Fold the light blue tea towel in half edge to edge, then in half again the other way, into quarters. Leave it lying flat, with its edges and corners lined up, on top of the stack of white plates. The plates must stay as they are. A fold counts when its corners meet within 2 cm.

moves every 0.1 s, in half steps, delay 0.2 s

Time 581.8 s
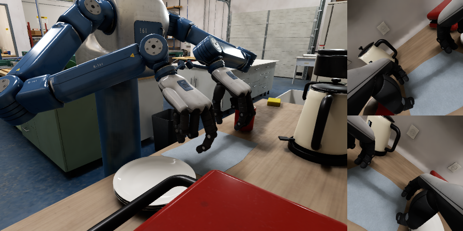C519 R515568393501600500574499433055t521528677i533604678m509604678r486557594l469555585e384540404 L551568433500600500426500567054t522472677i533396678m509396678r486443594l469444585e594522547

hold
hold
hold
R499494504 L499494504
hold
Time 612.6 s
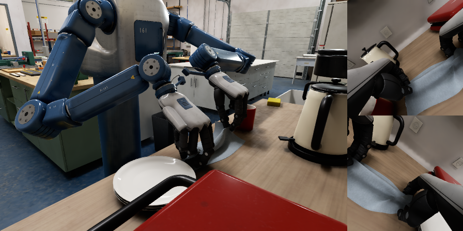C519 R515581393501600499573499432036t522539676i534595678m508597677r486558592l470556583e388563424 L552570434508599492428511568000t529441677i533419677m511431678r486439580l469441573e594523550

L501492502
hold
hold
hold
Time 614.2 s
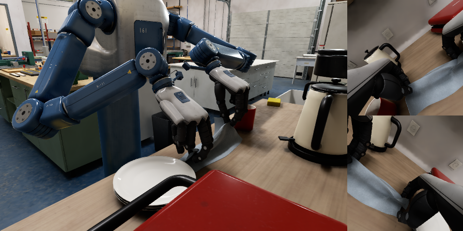C519 R512574391504600496573495432045t521533676i534600678m509600678r486557594l469556584e387562422 L553567434508599493428511568000t529441677i533419677m511431678r486439580l469441573e595522550

hold
hold
hold
hold
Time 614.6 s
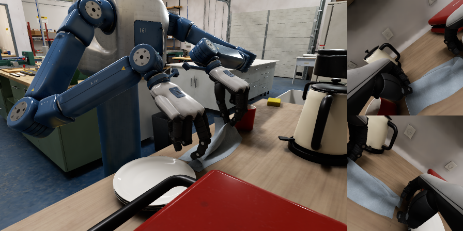C519 R511572390505600496573493432046t521533676i534600678m509600678r486557594l470556585e384561422 L553567434508599493428511568000t529441677i533419677m511431678r486439580l469441573e595522550

hold
hold
R515502507501500502500
R529506511501500504500
R530512513504500505500
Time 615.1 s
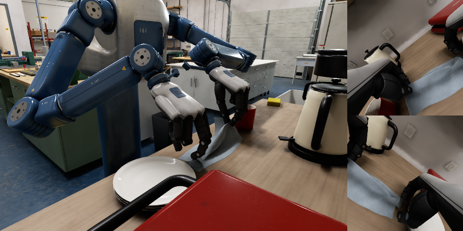C519 R513573391504600496573494432046t521533676i534600678m509600678r486557594l470556585e386561422 L553567434508599493428511568000t529441677i533419677m511431678r486439580l469441573e595522550

R518516509504500505500
R508526506503500503500
R503530503503500501500
R499522504503500501500
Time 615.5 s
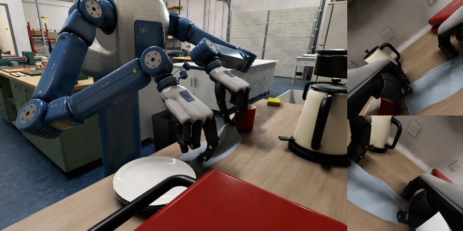C519 R517577392501600499573498432046t521533676i534600678m509600678r486557594l470556585e392563422 L553567434508599493428511568000t529441677i533419677m511431678r486439580l469441573e595522550

hold
hold
Rm499500500
hold
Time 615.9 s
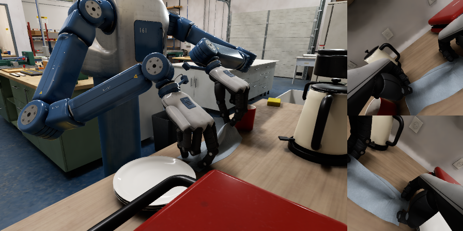C519 R517580392500600500573500432046t521533676i534600678m509600678r486557594l470556585e391563423 L553567434508599493428511568000t529441677i533419677m511431678r486439580l469441573e595522550

hold
hold
R499496503
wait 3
R499498504t500503500i500498500m501497500
R498498505t500507500i500495500m501494500
Rt500510500i500491500m500491500
R498498505t500504500i500495500m500495500
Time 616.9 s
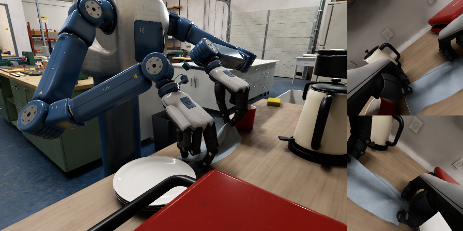C519 R516580392500600500573500432043t521534676i534599678m509599678r486557594l470556585e391563423 L553567434508599493428511568000t529441677i533419677m511431678r486439580l469441573e595522550

Rt500503500i500496500m500495500
Ri499500500m500499500
R499498503t501511497i499496499m500495498r499501497l500500498
R499502503t500501500i500499500m500499500r499500500l500499500
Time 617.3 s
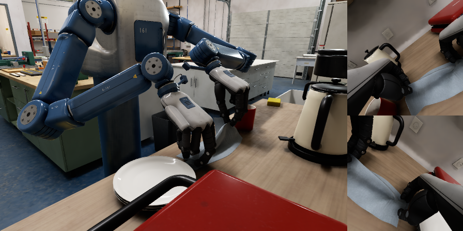C519 R516580392500600500573500432028t521541677i534592678m509591678r486557594l470556585e391563423 L553567434508599493428511568000t529441677i533419677m511431678r486439580l469441573e595522550

R499506503t500504499i500498500m500498500r500500499l500500499
R499510504t501509498i499496499m499495499r500501497l500501497
R499510504t501516495i499492498m499493497r500500496l501501496
Rt501512497i499494499m500494499r500500496l501501496
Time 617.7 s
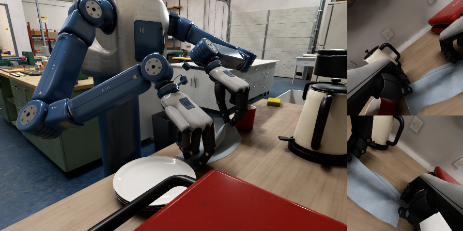C519 R516581392501600500573499432019t522548675i533589677m509587676r486557592l470556583e390563424 L553567434508599493428511568000t529441677i533419677m511431678r486439580l469441573e595522550

Rt500506499i500498500m500497500r500500496l501501497
Rt500502500m500499501r500501496l501501497
Rt500500501i500500501r500501496l500501497
Rt499499501i500501501m500500501
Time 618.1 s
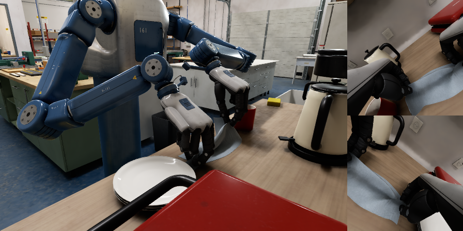C519 R516581393501600500573499432010t523554674i533585677m508584676r486557587l470557578e390564424 L553567434508599493428511568000t529441677i533419677m511431678r486439580l469441573e595522550

R498506501t499493502i501505501m500505502r499500500l501500500 L501500502
R497508499t499483502i501513501m501514502r500499506l500499502 L501504502
R497508499t499477502i501518501m501519502l501496505 L499506503503500501500
R497508499t499477501i500516500m500518501r500500504l501497505 L499506503
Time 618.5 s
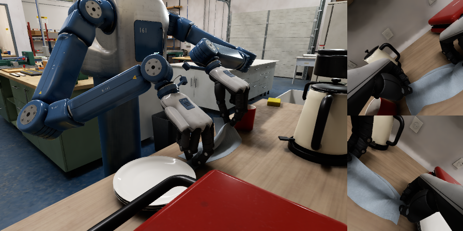C519 R516581392501600500573499432017t522550675i533589677m509588677r486557586l470557577e390563424 L553567434508599493428511568000t529441677i533419677m511431678r486439580l469441573e594522550

R497508499t499480501i500513500m500514501r500500503l501498504 L501504502
R497508499t500484501i500508500m500511501r500500503 L501506502
R497508499t500487501i500505501l500501502 L501506502501500502500
R497508499 L499506503
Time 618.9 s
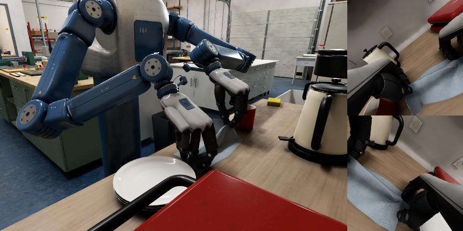C519 R516581391501600500573499432057t521528676i533607678m509605677r486557592l470554583e390563423 L553569434507600494428509568000t529441677i533419677m511431678r486439580l469441573e594523550

R497510497t500499500i500501500 L501504502
Rt501514499i500496500m500496500r500501498l500501499 L501504502
R495510498t501527496i499490498m500490498r500500496l501501497 L501506502501500502500
R496510495t502536492i499485497m499485496r500500496l501501496 L499506503e501496497
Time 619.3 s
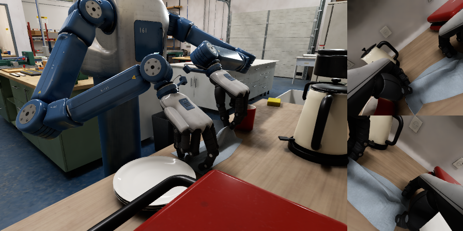C519 R516580391501600500573499432063t522524676i534608678m509608677r486557593l470555584e390563423 L553570434506600494427508568000t529441677i533419677m511431678r486439580l469441573e594524550

R497508497t502525494i499487498m499488497r500500496l501501496 L501506502
R496506499t500508499i499492500m500494500r500500496l501501497 L501502502500500500500
Rt499494504i500498501m500500502r500500496l501501497 L499502503
Rt498490504r499501496l500501497
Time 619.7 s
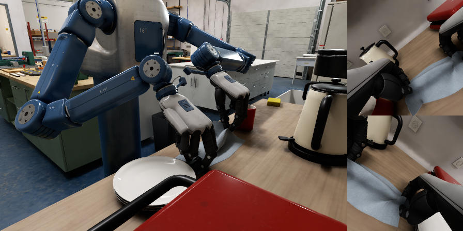C519 R515581389501600500573499432016t524557670i533596676m508593674r486557588l470557579e389563423 L553572434505600495427507568000t529441677i533419677m511431678r486439580l469441573e594524550

Rt499492503m500501502r499501496l500501497
Rt499494502i500499501r500501496l500501497
Rt499494502i500500501m500501501r500502498l500501498
Rt500494502r500502500l500500501
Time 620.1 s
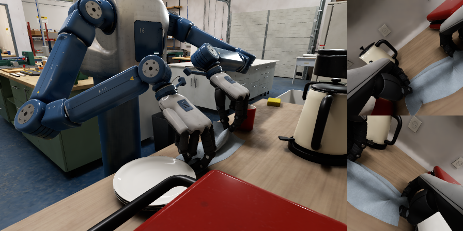C519 R515581390501600499573499432023t522550674i533596677m509594676r486558583l470558575e389563423 L553572434505600495427507568000t529441677i533419677m511431678r486439580l469441573e594524550

Rm500501501r499501503l500499503
Rt500494502r500499504l501498504
Rt499492502i501503501m500503501r500499503l501499502
R499506503501498502500t499475505i501514503m501519503r500500503l501499503
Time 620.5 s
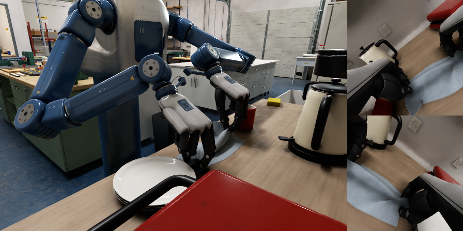C519 R515581389501600500573499432026t522548675i533595678m509594677r486559584l469558576e389563423 L553572434505600495427507568000t529441677i533419677m511431678r486439580l469441573e594524550

R499506503501496502500t499454504i501535503m500534504r499501505l501499505
Rt500447501i502538502m500540502l500499506
R497512503501496502500t501454496i499530498m500534499r500500503l500499504
Rt501470493i499524495m500533496r500499502
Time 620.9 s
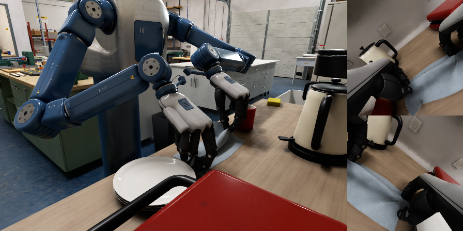C519 R515580389500600500574500433079t521518680i534620681m509616680r486559589l470556581e389562422 L552572434505600495427507568000t529441677i533419677m511431678r486439580l469441573e594524550

R500512500501496502500t500492497i499518494m499525495r500499502l501500501
Rt500502500m499517496r500499502
R501504502503498501500t500508502i500502499m499507499r500499502
R499502503503498501500t500511503i501498501m500491503r500499500l500500499
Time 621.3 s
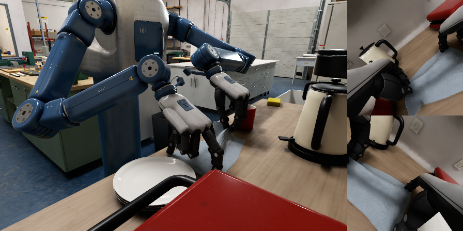C519 R515581389501600499576498435136t522482674i533649677m509654675r486558592l470555584e388562422 L553572434505600495427507568000t529441677i533419677m511431678r486439580l469441573e594524550

R499502503503496501500t500513504i501496502m500485504r500500496l501500496
R499502503501496502500t500509502
R499504503501496502500t500507502m500491502r500500496l501501496
R499506503501496502500t500507501i500499500m500493501r500500496l501501496
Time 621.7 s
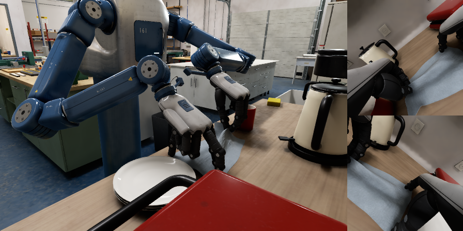C519 R515581389501600499577499437132t522493678i533644678m508649677r486557590l470556581e387561422 L553572434505600495427507568000t529441677i533419677m511431678r486439580l469441573e594524550

Rt500505501r500501496
R499508503503496501500r500501496l500501497
Rt500501500i500503499m501498500r500501496l500501497
R499508503501496502500t499499500r500501497
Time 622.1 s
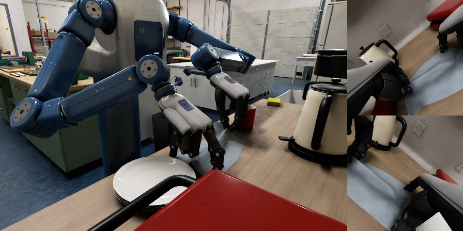C519 R515580389501600499579499438125t522496678i533641679m508645678r486558586l470557578e387561421 L553572434505600495427507568000t529441677i533419677m511431678r486439580l469441573e594524550

R499508504501496502500t499498499i501505498r500502499
R499508504503496501500t499498499r500501502l500500502
R499508504503496501500t499498499m500500501r500500504l500499503
R499508504501496502500r500499504l501499504
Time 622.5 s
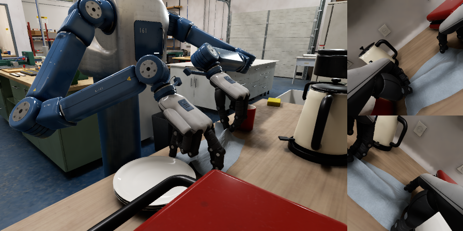C519 R515580389501600499580499440126t522495678i533641679m509644678r486559583l470558575e386560421 L553572434505600495427507568000t529441677i533419677m511431678r486439580l469441573e594524550

R499508504501496504500r500499504l501499503
R499508504503494503500l501499503
Rr499499503
R499508503503496503500m501500500l500500502
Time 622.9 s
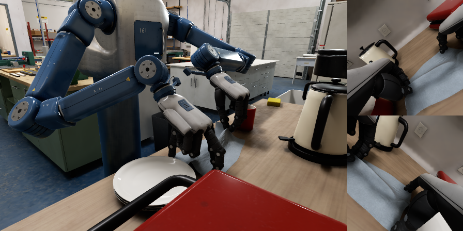C519 R515580389501600499582498442127t522494677i533640679m508644678r486558589l470556580e386560420 L553572434505600495427507568000t529441677i533419677m511431678r486439580l469441573e594524550

R499508504503496503500t499499500r500500502
R499508504503494503500l500500501
Rr500500501
Rl501500501
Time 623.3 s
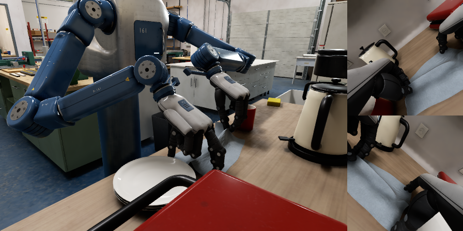C519 R515580389501600499583498444128t522493677i533641679m509644678r486557591l470556582e385559420 L553572434505600495427507568000t529441677i533419677m511431678r486439580l469441573e594524550

hold
R499508504501498504500r500500501
hold
hold
R499488503t500503500i501504499m500499500
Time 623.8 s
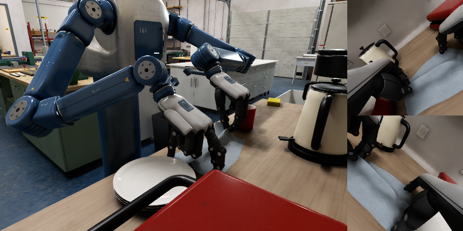C519 R515580389501600499583498445129t521492677i533641679m509644678r486557592l470556583e385559420 L553572434505600495427507568000t529441677i533419677m511431678r486439580l469441573e594524550

R499474503501498502500t500513502i500499501m500494501r500500498l500500499
R501474502500500500500t500525503i500493502m500488501r500500496l500500496
R499486504t501532502i499486503m500484501r500500496l501501496
Rt500489497i500506498m500501499r500500504l500499503
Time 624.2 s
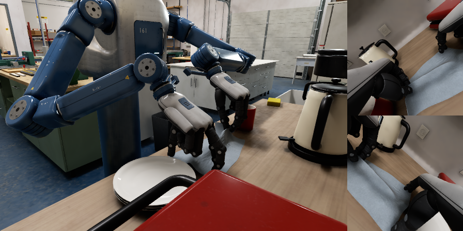C519 R515578389501600499584499445119t522500678i533641679m509640678r486557591l470556582e386558419 L553573434505600495427507568000t529441677i533419677m511431678r486439580l469441573e594524550

R499496503500502500500t500481497i501507497m500503499r500500505l500499505
R500496500t499483497i501504497m500502499
R500496500500502500500t500501499i500494499m500493500
R501496502500502500500t500509499i500491499m500490500
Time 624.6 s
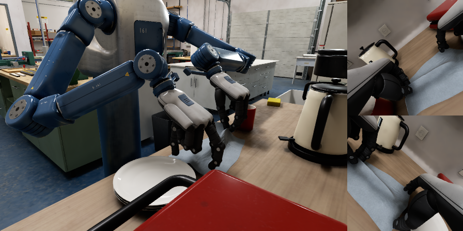C519 R515577389501600499583499444117t521499677i534639679m509635678r486557593l469555585e386558419 L553572434505600495427507568000t529441677i533419677m511431678r486439580l469441573e594524550

R499496503500502500500t500510500i500490500m500489500
R499496503500502500500t500510500i500490500m500489500
Rt500510500i500490500m500489500
Rt500510500i500490500m500489500
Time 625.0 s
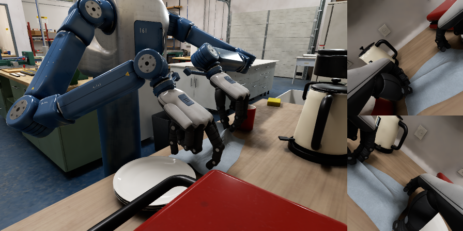C519 R515576388501600500582499443096t522509677i534629678m509623678r486557594l469555585e387558419 L553572434505600495427507568000t529441677i533419677m511431678r486439580l469441573e594524550

Rt500509500i500489500m500489500
Rt500509500i500489500m500489500
Rt500509500i500489500m500490500
Rt500509500i500489500m500490500
